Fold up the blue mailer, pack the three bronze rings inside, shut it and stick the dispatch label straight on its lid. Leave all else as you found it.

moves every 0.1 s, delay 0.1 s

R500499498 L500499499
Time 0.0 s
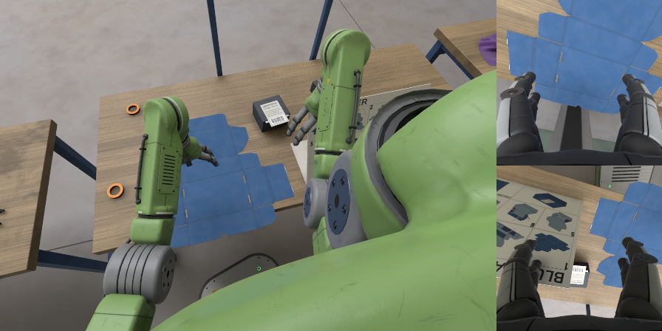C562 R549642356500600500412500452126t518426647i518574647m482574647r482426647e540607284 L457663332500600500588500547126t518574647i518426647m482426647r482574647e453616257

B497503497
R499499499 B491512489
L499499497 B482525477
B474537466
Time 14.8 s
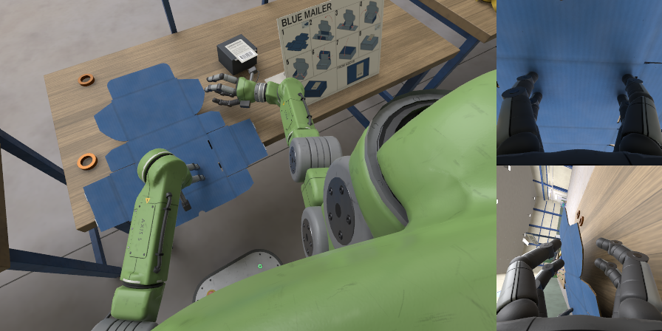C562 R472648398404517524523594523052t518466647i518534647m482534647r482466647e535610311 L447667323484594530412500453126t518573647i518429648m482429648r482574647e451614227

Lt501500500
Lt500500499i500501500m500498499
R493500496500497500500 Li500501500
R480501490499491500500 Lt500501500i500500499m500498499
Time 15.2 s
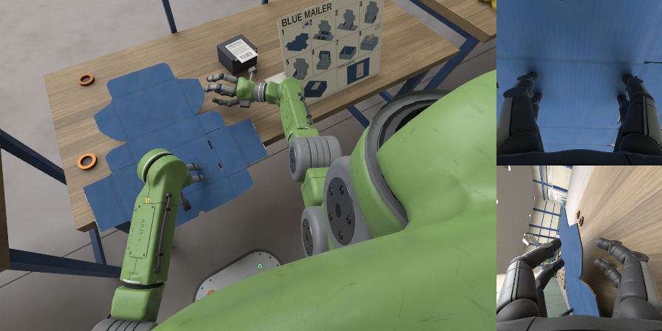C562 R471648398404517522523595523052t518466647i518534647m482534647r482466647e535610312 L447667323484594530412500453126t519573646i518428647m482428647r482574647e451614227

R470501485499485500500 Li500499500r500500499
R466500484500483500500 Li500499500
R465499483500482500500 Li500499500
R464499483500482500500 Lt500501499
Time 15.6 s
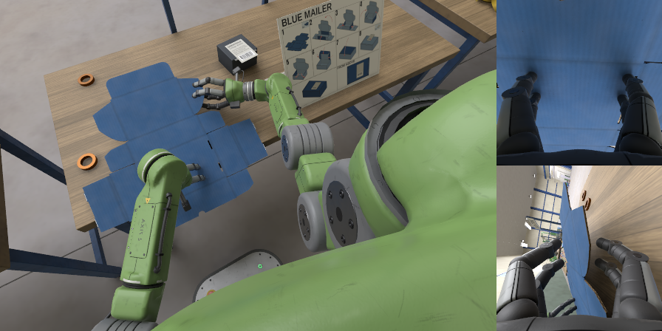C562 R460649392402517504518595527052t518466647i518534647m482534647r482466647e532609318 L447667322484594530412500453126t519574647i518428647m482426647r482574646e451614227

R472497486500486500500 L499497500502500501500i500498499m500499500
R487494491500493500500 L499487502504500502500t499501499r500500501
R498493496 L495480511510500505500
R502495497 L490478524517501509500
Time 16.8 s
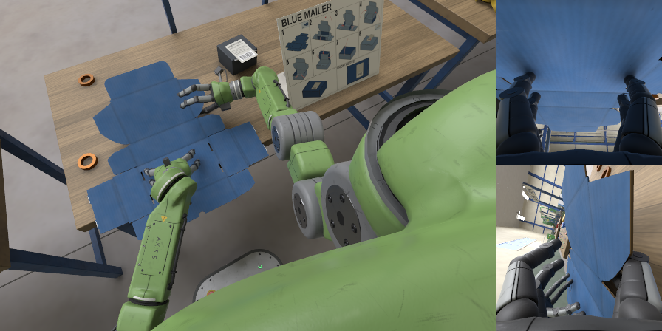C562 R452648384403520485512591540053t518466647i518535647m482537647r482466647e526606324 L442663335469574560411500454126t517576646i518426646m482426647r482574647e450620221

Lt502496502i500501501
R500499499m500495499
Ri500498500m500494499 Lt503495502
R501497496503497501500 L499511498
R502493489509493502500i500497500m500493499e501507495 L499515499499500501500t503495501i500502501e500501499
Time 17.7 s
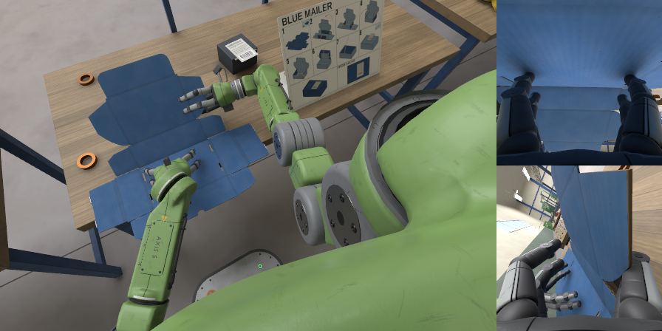C562 R455644378405521476503581558052t518466647i518534646m482536647r482466647e528608321 L442663335469574560411500455126t519576646i518425646m482426647r482574647e450620222

R515500472523483508500 Li500504501
R516503472525485510500m500492499
R516505473526487511500i500501500 Lt502492503
R515507475525489511500m500491498 Li500505502
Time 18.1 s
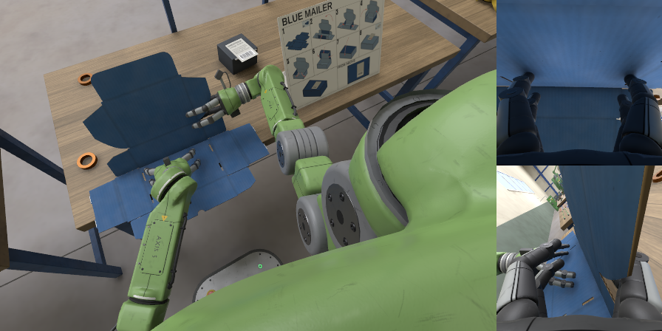C562 R461644364410521462477551583051t518466647i518533646m482535647r482466647e530612314 L442663335469574560411500455126t519576645i518424646m482426647r482574647e451620222

R514508477523492511500 Lt502491503
R512508478522495511500 Li500506503
R510509480519497509500m500492499 Lt502491504
R509509482517498508500 Lt502491504
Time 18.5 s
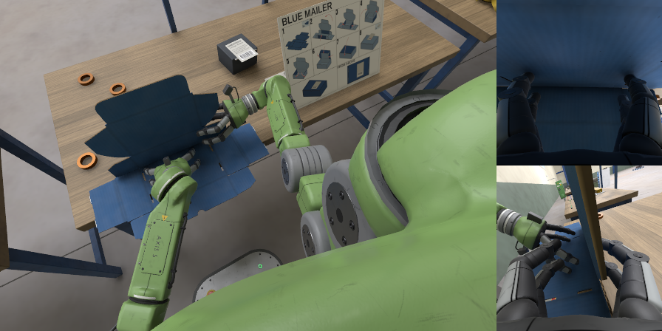C562 R466646356411521460464520591052t518466647i518533646m482533646r482466647e532616307 L442663335469574560411500455126t519576646i518424646m482426647r482574647e451620222

R508510485515498507500 Lt502490504i500507503
R507510488512498506500m500495500
R505509491509498504500 Li500507503
R504508493507499503500m500497500 Lt502490503i500508503
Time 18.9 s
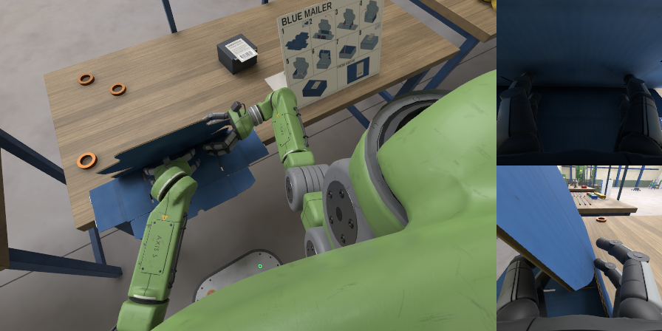C562 R470650350410520462460492591052t518466647i518533646m482531646r482466647e534621298 L442663336469574560411500455126t519575646i518424646m482426647r482574647e450620222

R501504498502500501500 Lt502489503
R498498505494501498500m500498500
R493492513486501494500 Li500509503
R489488521478502490500m500499500
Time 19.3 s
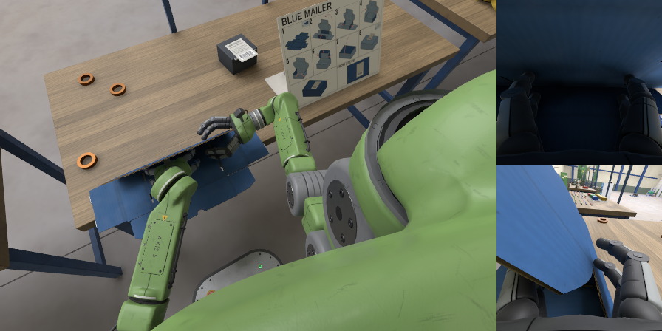C562 R470650349410520462460493592052t518466647i518533646m482531646r482466647e534620300 L442663336469574560411500455126t518575646i518424646m482426647r482574647e450620222

R487488526473503488500 Lt502489504
R488489530471505487500m500500501
R494491534470508487500 Li500510503
R501492539471513487500m500501500
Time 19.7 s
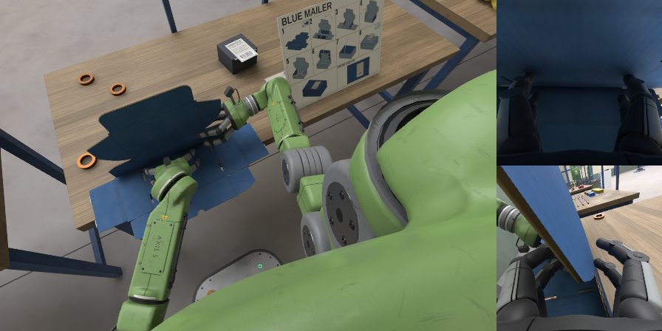C562 R465646360411520459467533588052t518466647i518533646m482532647r482466647e531613314 L442663335469574560411500455126t519575647i518425646m482426647r482574647e450620222

R511495540475519490500 Lt502488503
R520498537482525493500 Li500511504
R528500531489526496500m500500499 L499514497
R533500524495524499500m500501500
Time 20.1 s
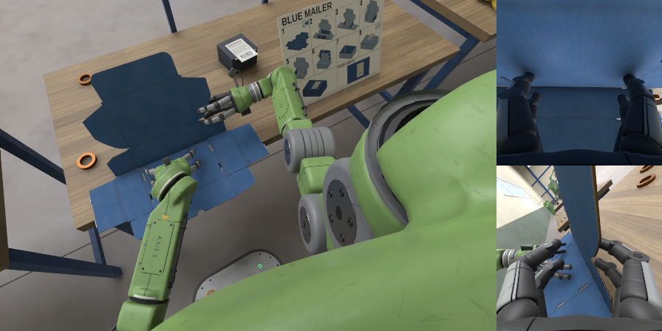C562 R469644373406520474491561579052t518466647i518533646m482533647r482466647e534611316 L442663335469574560411499455126t519575646i518425646m482426647r482574647e450620222

R528500516499518500500
R514500508 Li500512505
Li500512505
hold
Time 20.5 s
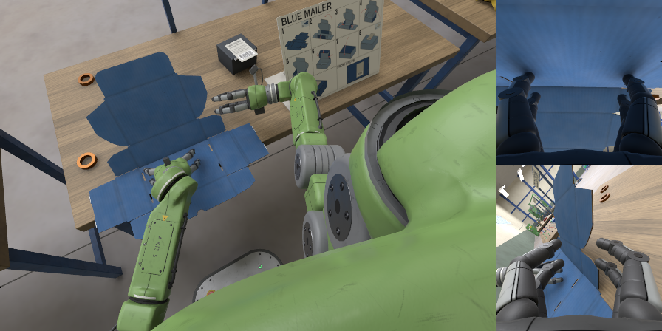C562 R479644381402520497511564576052t518466647i518534646m482534647r482466647e538613309 L442663336469573560411499455126t518574646i518425646m482426647r482574647e450620222

Lt502489504i500513505
hold
R500501501
R500502502 Li500513504
hold
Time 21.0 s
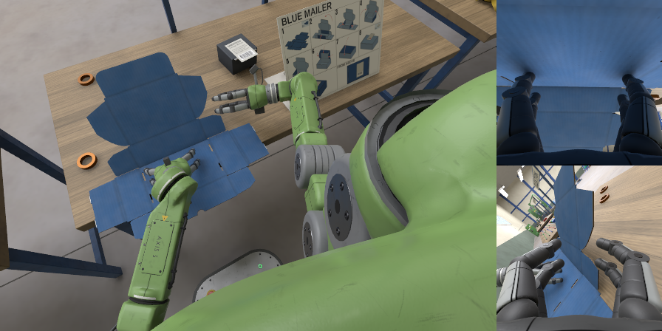C562 R479644381402520497511564576052t518466647i518534646m482534647r482466647e538613309 L442663335469574560411500455126t518574647i518425647m482426647r482574647e450620222

Lt502490503i500514504
R499501501
hold
R499500499500500499500 L499513498
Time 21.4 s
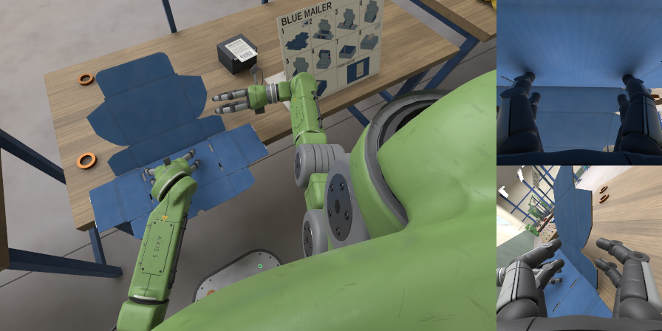C562 R479644382402520497511564576052t518466647i518534646m482534647r482466647e538613309 L442663335469574560411500455126t518574647i518425646m482426647r482574647e450620222

R497500482506492490500 L498504497i500514504
R494501460513482477500 L496491497496500500500
R493501445518476469500e489499470 L485487494488499495500
R493500439520475467500e487499467 L474488491479499489500t500502499i500503501e501490513
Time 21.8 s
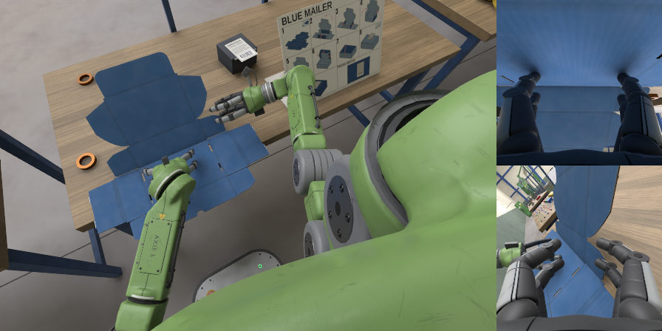C562 R478645367413546483510549586052t518466647i518534646m482534647r482466647e536612301 L440660333471579554411498454111t520564650i518437650m482426647r482574647e451618223

R494501438521475468500e488497462 L465495487470499484500t499508497i500492498e499492519
R495502439523476469500e493497479 L462500488466500481500t499509497i500489497e486476561
R499506441526479472500 L464503491467500482500t499506498i500491497e479471564
R502508443530483477500e511511438 L469505492472500485500e486482536
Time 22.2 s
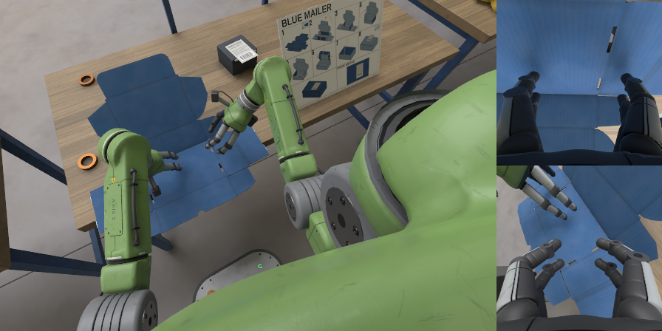C562 R477649347444581480497522598052t518466647i518534646m482534647r482466647e533614289 L428662329489597521411500454126t519572647i518429648m482426647r482574647e449615238

R507509446532486482500e525512432 L481511492483500491500e484486532
R510508449534487486500 L492513496492499496500
R512510452534489489500 L499515498
R512511457532490491500 L501516499500500501500
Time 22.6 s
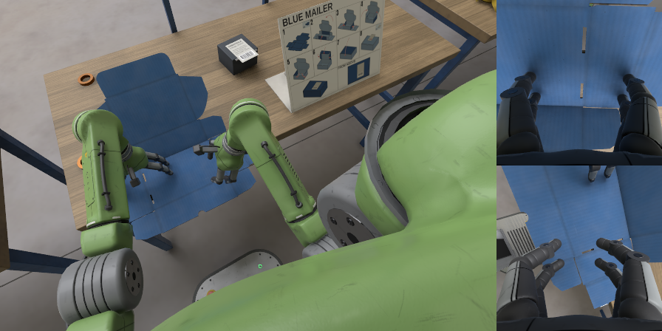C562 R481653324468593519477473593052t518466647i518534646m482534647r482466647e548621257 L422667326501600500411501454126t519574646i518426647m482426646r482575647e442607252

R511512462531491492500 L501516499
R506519470525492493500 L501517499
R499528479518494496500 Lr500498500
R492533491510497498500 Lm500499500
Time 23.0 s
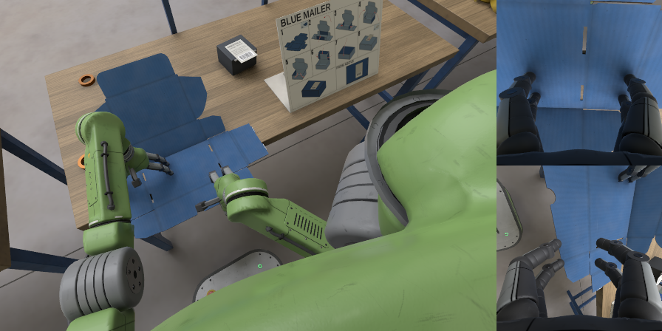C562 R483660312473583548464445575052t518466647i518534646m482534647r482466647e571621258 L421667328500600501411500454126t519576646i518426646m482427647r482576646e441608254

R488532500 Lt499497501r500497501
R486520511 L500517498
R486507519 Lt499497502
R490494516498499500500 Lt499497502i500500501r500496502
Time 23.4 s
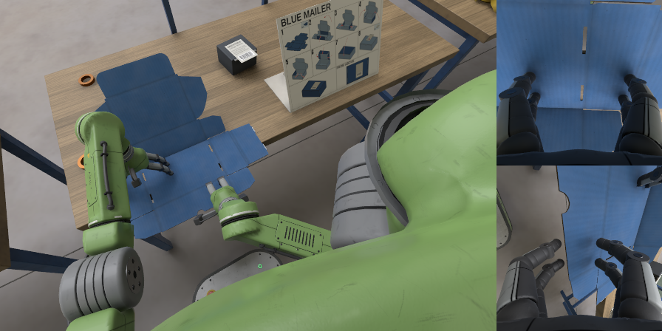C562 R478669315473582551463442573052t518466647i518534646m482534647r482466647e567625260 L421667328500600501411500454126t519575646i518426646m482426646r482575646e441608254

R496487508496499500500 Lt499497502
R499482504493498500500 Lt499496502
R498481505491497500500t500502499
R496481509488497500500
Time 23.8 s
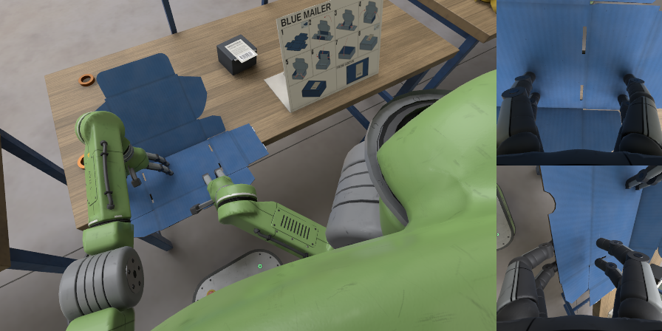C562 R478664317472585545461447575054t518463647i518534646m482534647r482466647e564625258 L421667328500600500411500454126t519575647i518426647m482426646r482575646e441608254

R494481513484497499500t500504499e461506504
R491482517481497498500t500505499 Li500501500
R490483520480497498500t500506499
R489486523479497499500t500503499i500499500m500499500r500502500 Lr500496501
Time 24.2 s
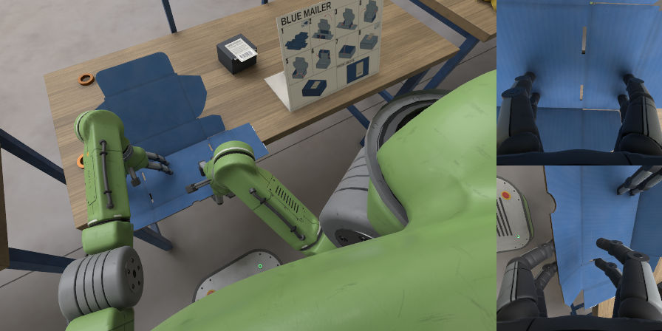C562 R476656321472593524457465583055t518463647i518534646m482534647r482466647e551625259 L421666328500600500411500454126t519575647i518425646m482426646r482575646e441607254

R488489525480498499500t500505499i500494499m500493499r500507499 Lr500496502
R487492526484499498500t500508498i500488498m500488497r500513497
R487495526489500498500t500509499i500488498m500488498r500515497 Lt498496501i500502501m500500501
R487498524493500497500i500493499m500493499r500513498
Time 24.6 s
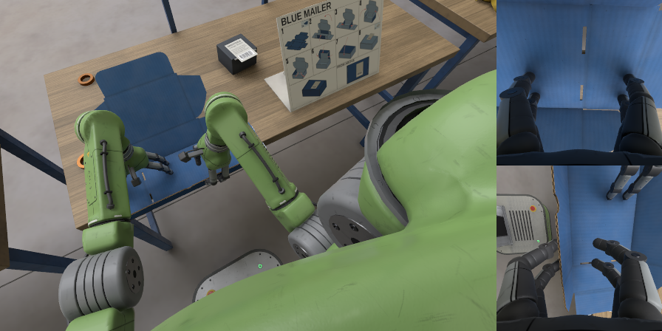C562 R472652329473596500454487588043t518467646i518526645m482526645r482468647e535619272 L421666328499600501412500453126t519575647i518425646m482426646r482574647e441607254

R487501523495500497500t500502500i500499500m500499500r500508498 Lt498495501
R488504521495500497500t500498500i500503501m500503501r500505499 Lm500501500
R489507519495500498500i500505501m500505501r500504499 Lr500496501
R491508516496501498500i500505501m500505501r500505499 Lt498495502i500503501
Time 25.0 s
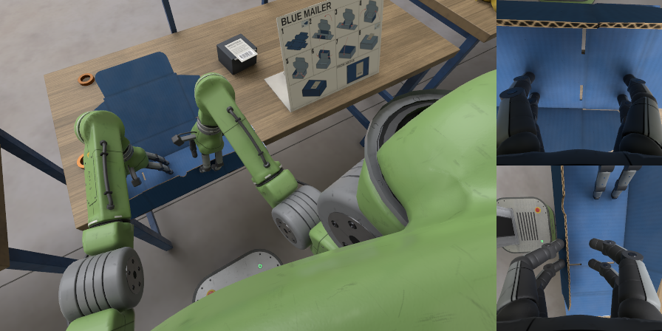C562 R467653338477597491454497589039t518469646i518524645m482524645r482467647e525615285 L421666328499600501412500453126t519575646i518425646m482425647r482574647e441608254

R493508513t500497501i500510501m500510501r500499500
R495507509499500499500i500508501 Li500504502
R496505505 Lm500502501
R501500497501500500500r500504499 Lt498495503
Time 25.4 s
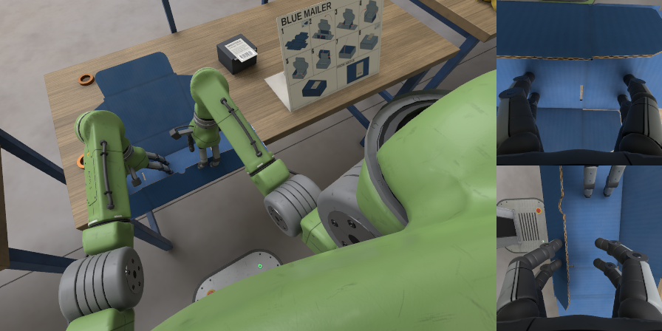C562 R466655341478597489454500589050t518467647i518533646m482532646r482462647e523614288 L421666328499600501412500453126t519575646i518425646m482425646r482574646e441607254

R506494489503500501500r500505499
R513492481506500503500r500506499 Lt498494503i500504502
R518494475508500504500r500506500 Lt498494502i500504502r500495502
R526500469512501503500
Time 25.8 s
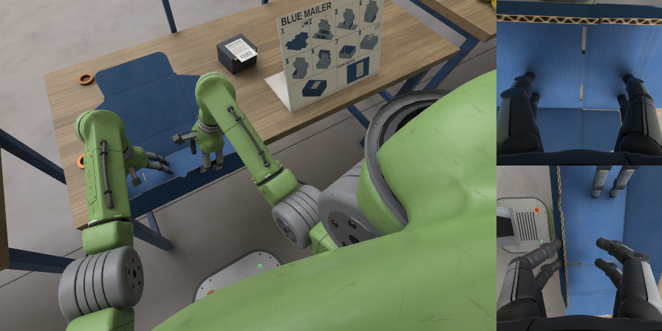C562 R470652334474597496454491588051t518466647i518534646m482534646r482465646e530616279 L421666328500600500412500453126t519574647i518425647m482425647r482574646e441607254

R533506468515501502500r500504500
R536509480513499497500r500502500 Li500505502m500503501
R536509498509498491500r500499500
R534510513504497486500r500498500
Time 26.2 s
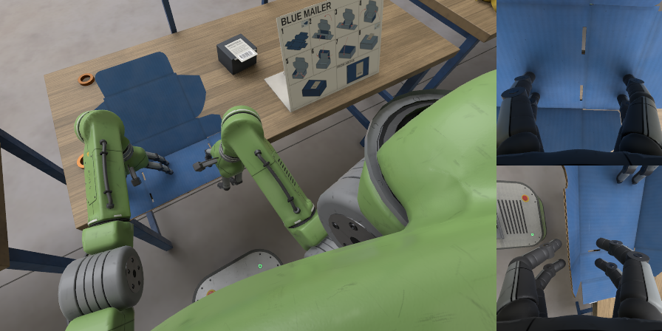C562 R484654327477596514453476585051t518466647i518534646m482534646r482469646e543620262 L420666328499600501412500453126t518575647i518425647m482426647r482574646e441607254

R533511518502497484500
R521507514501498488500r500498500 Li500505502
R508503506 Lt498493502
R500501502 Li500506502
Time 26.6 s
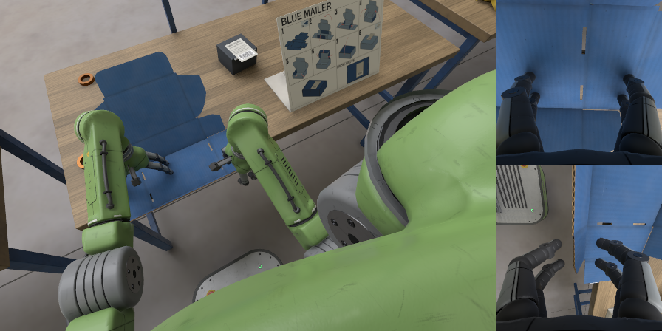C562 R494657331491598515448482583051t518466647i518534646m482534646r482467646e542620262 L421666328500600500412500453126t518575647i518425647m482426646r482574646e441607254

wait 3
Lm500503501
R498501502
Lt498492503i500507502
R498501502
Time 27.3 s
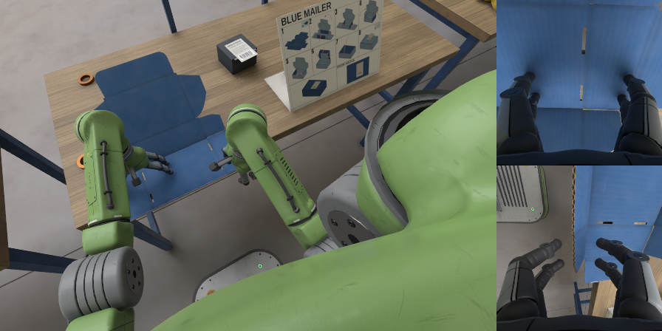C562 R494657331492598515448482583051t518466647i518534646m482534646r482466646e542620263 L421666328500600501412500453126t518575646i518425646m482426646r482574646e441607254

hold
hold
R492497515500491499500 Lm500504501
R486494527500480498500 Li500508503
R480492528500466497500 Lt499491503
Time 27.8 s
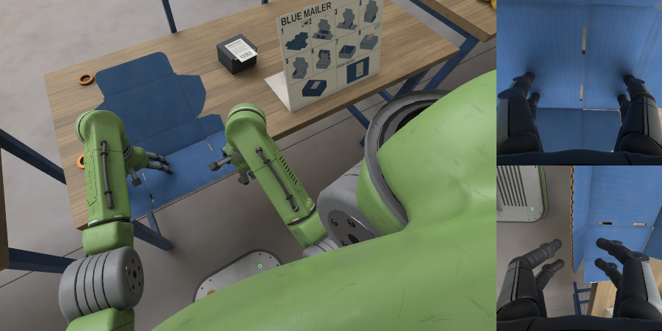C562 R492656335491598515441483579051t518466647i518534646m482534646r482466646e538620268 L421666328499600501412500453126t518575646i518425646m482426646r482574646e441607254

R477493519501456496500 Li500508504m500504502r500495503
R475493510501450496500
R474493504501448497500r500502500
R473493497500448499500 Lr500494502
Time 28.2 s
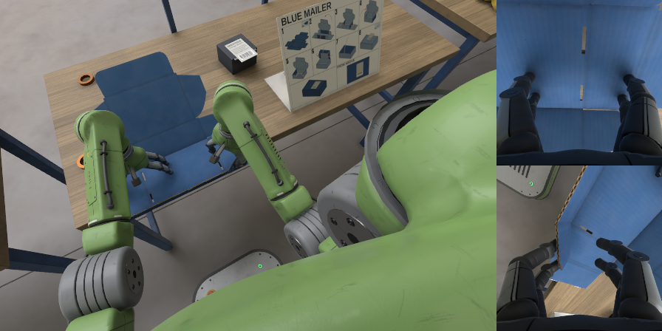C562 R485653341489599510408486537052t518466647i518534646m482534646r482464646e532620276 L421666328500600501412500453126t518575646i518425646m482426646r482575647e441607254

R473493491499450500500r500503500 Lt498491503
R475493487498460502500e492489508 Li500509503
R477493484496473504500
R480495481495483505500r500501500
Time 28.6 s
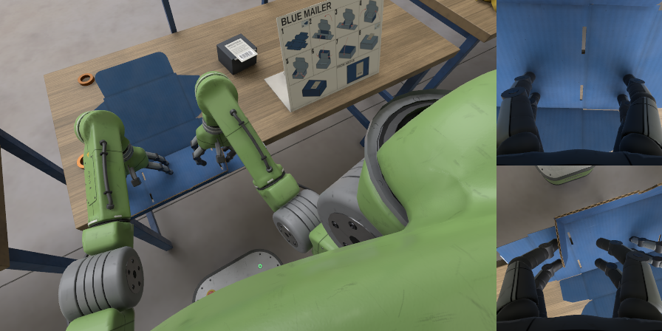C562 R475651337486599500405486471053t518464647i518534646m482534646r482466647e527618282 L421667328500600501412500453126t518574646i518425647m482426646r482574647e441608254

R483499479494489504500t500503499r500499500 Lt499490503m500504502
R486503479495494503500
R489506479497497502500t500503499e505499491 Lr500494501e501508497
R493507483 Lt499490504
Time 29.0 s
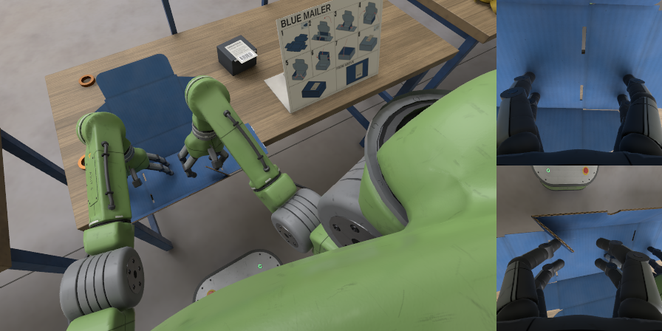C562 R468650328481598491413479455052t518465646i518534646m482534646r482466646e527616281 L421668328499600501412500453126t518574646i518425646m482426647r482574647e441608254

R497504490t500502500 Li500510504
R503488507501502499500
R507470523502505498500
R510461534503505498500 Lr500496502
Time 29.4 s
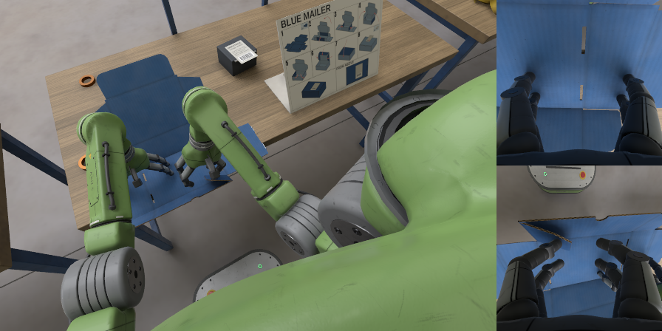C562 R467651325480598490413478455051t518467646i518534646m482534646r482466646e528616279 L421668328499600501412500453126t518574647i518425647m482426647r482573646e441609254

R511464538503503500500t500499500e491482520 Li500510503
R511478547503494508500
R511493557502485516500 Lr500496502
R511504564501478522500e503506541 Li500510503
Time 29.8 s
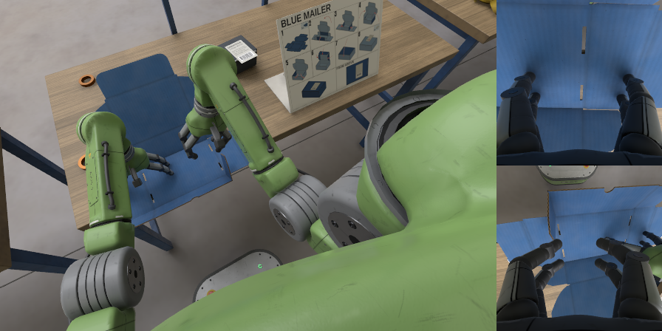C562 R472636343474596494416475453051t518467646i518534646m482534646r482466646e525610291 L421667328499600501412500453126t519574647i518426646m482426647r482573647e441608254

R511509567501475526500e506501547 Lt498490503r500497502
R511511568502474527500e508499557 Li500511504e501507497
R510512567502475526500
R507517559502479523500
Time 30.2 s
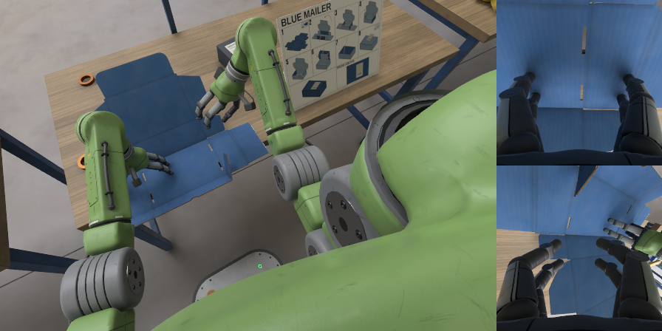C562 R476637369447582480451451428051t518467646i518534646m482534646r482466646e527607314 L421666328499600501412500453126t518574647i518426646m482426647r482573647e441607253

R503526547502484519500e506490551 Lr500497501e501505498
R497539528502491511500
R491545511502497504500
R482534496
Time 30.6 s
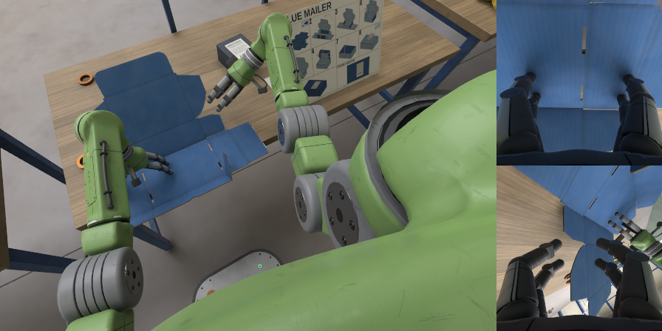C562 R477649384435569469478443421051t518467646i518534646m482534646r482466646e528606328 L421666327500600501412500453126t518574647i518426647m482426647r482574647e441607253

R475516489 Lm500503501
R473505487 Lr500497501
R478501488500500499500
R490497487499502495500
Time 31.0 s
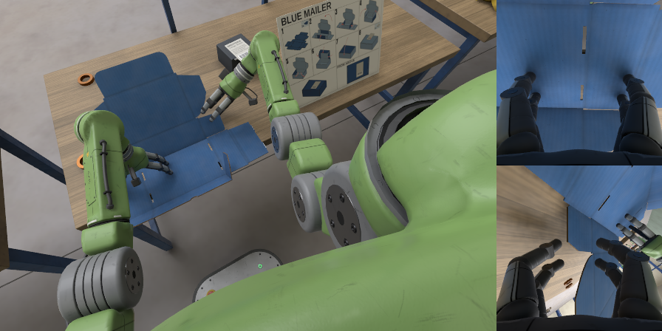C562 R469655381435569470478444420051t518467646i518534646m482534646r482466646e525610325 L421666328500600501412500453126t518574647i518426647m482426647r482574647e441607253

R500494485499505490500
R505491480499509483500 Lt499491503
R503490476498511478500 Lr500497501
R498489473499514475500
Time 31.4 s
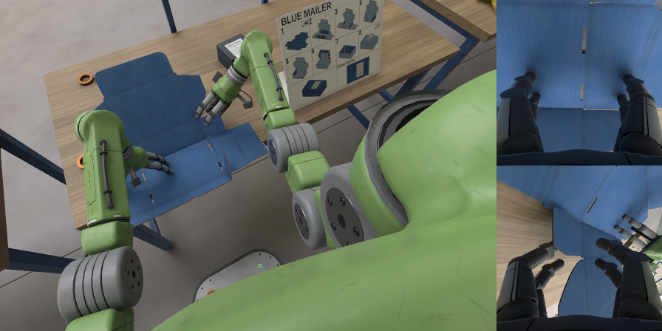C562 R469652373445579474461449423052t518466646i518534646m482534646r482466646e523610315 L421666327500600501412500453126t518574647i518426647m482426647r482574647e441607253

R492491472500517475500
R484494473501519475500t500501500
R478496477502520477500 Lr500497501
R473497483501517483500
